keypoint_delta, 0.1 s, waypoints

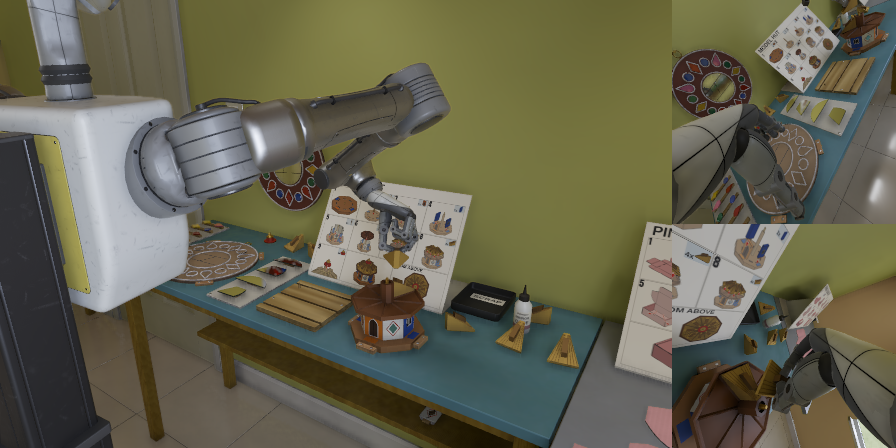R 129 458 1084, -5 88 -47, 99 -1 -14, 0, tips 18 39 122, 20 61 124, 7 48 68, -11 47 60. L -511 428 1329, 0 100 0, -91 0 -42, 104, tips 9 10 133, 25 -112 135, 6 -113 135, -11 -113 131. Base. Camera 650, -1 33 94, 100 3 0

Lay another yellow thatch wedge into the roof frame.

R461510530518500496518500503t501507497i501493496m500500500r500499501 L499500499502501502502499502t500500500m500500500 B500500500
